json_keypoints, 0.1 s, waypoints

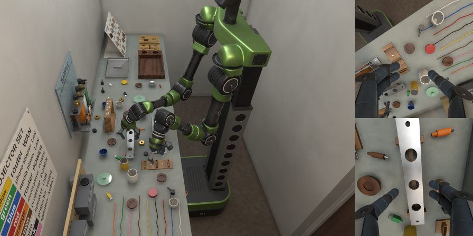R 551 79 55, -2 0 -100, -100 1 2, 61, tips 0 -40 145, 12 39 146, -12 39 146. L 403 371 218, 0 0 -100, 58 82 0, 57, tips 0 38 146, 12 -37 146, -12 -37 146. Base. Camera 465 1187 1288, -13 -71 -69, -99 12 7
{"right": {"points": [553.3, 78.6, 175.1, 591.5, 78.5, 54.3, 510.2, 79.3, 55.9], "thumb": [0.0, -39.8, 145.3], "index": [11.5, 38.6, 146.2], "middle": [-11.5, 38.6, 146.4]}, "left": {"points": [403.6, 371.3, 338.3, 425.8, 402.4, 218.2, 381.1, 339.3, 218.4], "thumb": [0.0, 37.8, 145.6], "index": [11.5, -36.5, 146.4], "middle": [-11.5, -36.6, 146.4]}, "base": [0.0, 0.0, 0.000]}

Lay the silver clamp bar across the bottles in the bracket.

{"right": {"points": [553.2, 78.9, 150.6, 591.9, 78.8, 29.7, 509.7, 79.6, 31.4], "thumb": [0.0, -40.5, 145.3], "index": [11.5, 38.9, 146.2], "middle": [-11.5, 38.9, 146.4]}, "left": {"points": [403.8, 372.1, 338.2, 426.3, 402.8, 218.1, 381.3, 340.3, 218.4], "index": [11.5, -36.2, 146.5], "middle": [-11.5, -36.2, 146.5]}, "base": [0.4, 0.0, 0.000]}
